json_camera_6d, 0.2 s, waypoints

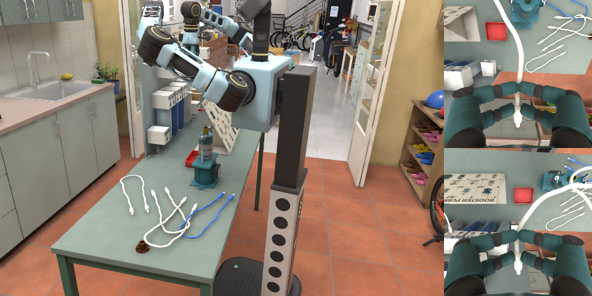R -139 -377 1493, -4 91 40, -17 39 -90, 0, tips 19 -7 106, 19 7 107, -19 10 106, -19 -11 107. L -264 -318 1349, -4 91 40, -18 39 -90, 0, tips 18 7 107, 19 -7 106, -19 -11 107, -19 10 107. Base. Camera 722, 3 -92 -40
{"right": {"position": [-0.139, -0.377, 1.493], "rotation": [0.984, 0.105, -0.142, -0.173, 0.390, -0.905], "gripper": 0.000, "thumb": [0.019, -0.007, 0.106], "index": [0.019, 0.007, 0.107], "middle": [-0.019, 0.010, 0.106], "ring": [-0.019, -0.011, 0.107]}, "left": {"position": [-0.264, -0.318, 1.349], "rotation": [0.982, 0.113, -0.152, -0.184, 0.388, -0.903], "gripper": 0.000, "thumb": [0.018, 0.007, 0.107], "index": [0.019, -0.007, 0.106], "middle": [-0.019, -0.011, 0.107], "ring": [-0.019, 0.010, 0.107]}, "base": [0.000, 0.000, 0.000]}

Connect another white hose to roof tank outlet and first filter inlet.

{"right": {"position": [-0.138, -0.377, 1.493], "rotation": [0.984, 0.104, -0.142, -0.172, 0.389, -0.905], "gripper": 0.000, "thumb": [0.019, 0.005, 0.097], "index": [0.019, -0.010, 0.091], "middle": [-0.019, -0.006, 0.092], "ring": [-0.019, 0.007, 0.091]}, "left": {"position": [-0.264, -0.318, 1.349], "rotation": [0.982, 0.113, -0.153, -0.185, 0.387, -0.903], "gripper": 0.001, "thumb": [0.018, -0.005, 0.097], "index": [0.019, 0.010, 0.090], "middle": [-0.019, 0.007, 0.090], "ring": [-0.019, -0.007, 0.090]}, "base": [-0.002, -0.009, 0.009]}
